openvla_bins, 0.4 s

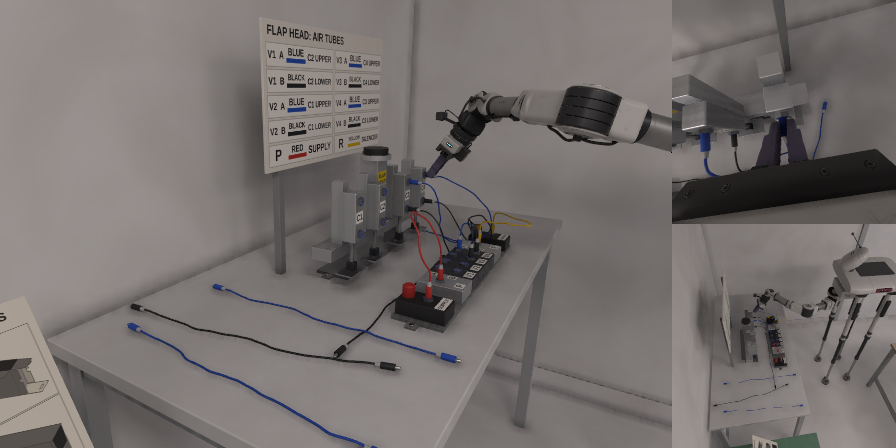R 273 -146 1327, -49 70 52, 52 -25 82, 10. Base. Camera 1300, 1 -96 -28

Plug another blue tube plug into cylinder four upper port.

128 128 128 128 128 128 65 128 128 128
